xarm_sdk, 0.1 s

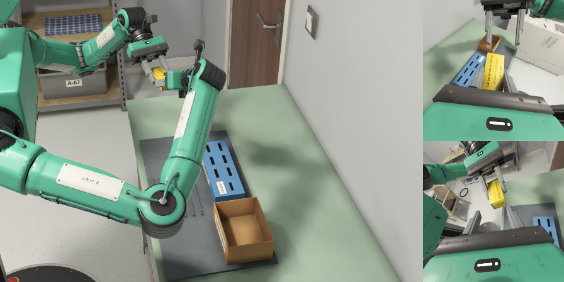R 516 59 342, -36 77 -53, 93 25 -27, 60. L 499 141 315, 29 -81 -52, -94 -33 0, 40. Base. Camera 352 -1312 1214, 16 77 -61, 98 -19 2
right.set_servo_cartesian([515.9, 58.7, 342.1, -153.4, -53.6, 83.2])
right.set_gripper_position(464)
left.set_servo_cartesian([498.9, 141.2, 315.0, 180.0, -59.0, -70.5])
left.set_gripper_position(306)
base.move(0.0, 0.0, 0.0)

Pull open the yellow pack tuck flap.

right.set_servo_cartesian([524.9, 64.4, 338.0, -147.3, -51.7, 80.4])
left.set_servo_cartesian([498.9, 141.3, 315.9, 180.0, -59.0, -70.5])
left.set_gripper_position(260)
base.move(0.0, 0.1, 0.0)
